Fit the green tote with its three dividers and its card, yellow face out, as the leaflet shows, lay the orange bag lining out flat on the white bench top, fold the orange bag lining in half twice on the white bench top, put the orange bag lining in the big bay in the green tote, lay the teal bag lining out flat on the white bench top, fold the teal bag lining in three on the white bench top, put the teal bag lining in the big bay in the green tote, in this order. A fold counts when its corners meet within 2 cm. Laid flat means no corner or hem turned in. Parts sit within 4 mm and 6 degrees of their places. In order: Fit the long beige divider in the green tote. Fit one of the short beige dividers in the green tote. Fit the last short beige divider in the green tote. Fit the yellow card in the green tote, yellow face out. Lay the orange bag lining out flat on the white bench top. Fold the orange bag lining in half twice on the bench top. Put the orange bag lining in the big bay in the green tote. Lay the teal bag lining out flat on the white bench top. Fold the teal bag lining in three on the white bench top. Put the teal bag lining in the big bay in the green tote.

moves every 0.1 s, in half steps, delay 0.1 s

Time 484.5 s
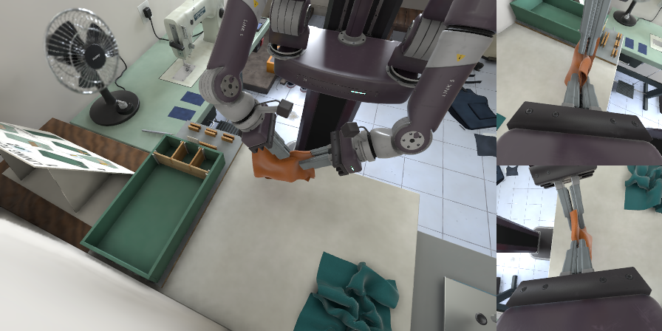C557 R517623339557582492487500401003e509544399 L528629337416553507509500600008e595541368

R513504531501482504500 L511508538501484507500
R512504527501484504500 L511506532501486504500
L507504518
hold
L500500500500500500500
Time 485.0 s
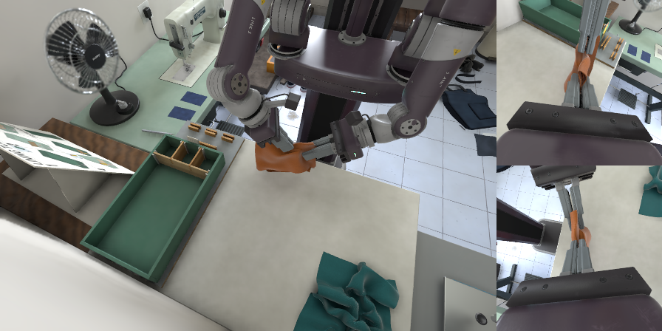C557 R519624344556583499497500400003e510543400 L530631343413550500500500600008e596541372

hold
R501498504
L501498504
hold
hold
